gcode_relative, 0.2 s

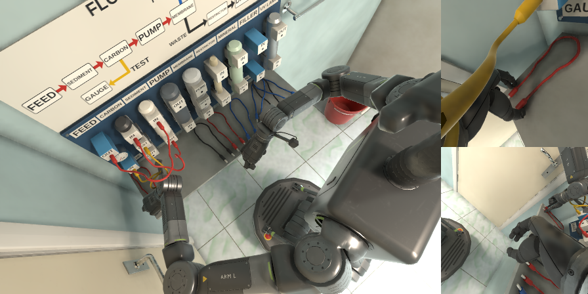R 302 25 62, 0 0 -100, 9 100 0, 20, tips 15 29 124, 24 64 126, 6 65 125, -10 40 66, -22 39 60. L 525 381 16, 0 0 -100, -48 -88 0, 61, tips 15 -9 124, 24 -85 126, 6 -84 126, -10 -40 66, -21 -39 60. Base. Camera 151 279 972, 31 -23 -92, -79 -61 -11

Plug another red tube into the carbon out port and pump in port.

T1 G91 G1 X0.0 Y0.0 Z0.0 A0.0 B0.0 C0.0 S20.2
T2 G91 G1 X0.0 Y0.0 Z0.0 A0.0 B0.0 C0.0 S52.9
T2 M100 (thumb) 0.1 -2.3 0.0
T2 M100 (index) 0.0 3.3 0.0
T2 M100 (middle) 0.0 4.3 0.0
